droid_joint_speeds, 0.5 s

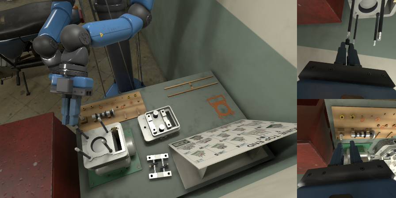R joints 5 -25 117 12 -70 -30, 367 -197 145, 39 16 -91, -38 92 0, 21. L joints -40 15 96 -23 -61 26, 591 -115 325, 78 -21 -59, 27 96 1, 10. Torso joints 822. Base. Camera 803 72 714, -54 9 -84, 15 99 1

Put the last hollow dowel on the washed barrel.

[0.00, 0.00, 0.00, 0.00, 0.00, 0.00, 0.78, 0.00, 0.00, -0.04, -0.01, 0.04, 0.02, 1.00, 0.000, 0.000, 0.000, 0.000]
